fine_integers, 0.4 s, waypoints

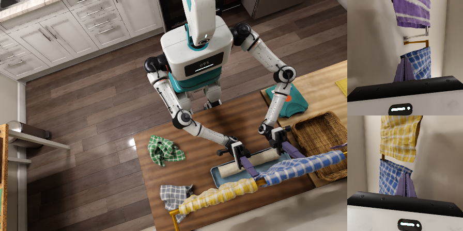R 704 -7 1132, 71 -3 71, 71 -2 -71, 2. L 708 198 1129, 71 -2 71, -71 2 71, 2. Base. Camera 658 -225 1976, -37 -1 -93, 33 93 -14
70414,-708,113152,-6019,6285,-15112,189,70844,19779,112856,6254,6013,14574,185,0,0,0

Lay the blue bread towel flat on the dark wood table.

68869,-680,113965,-6527,6800,-14957,295,69399,19859,113759,6729,6480,14431,293,-9,0,0
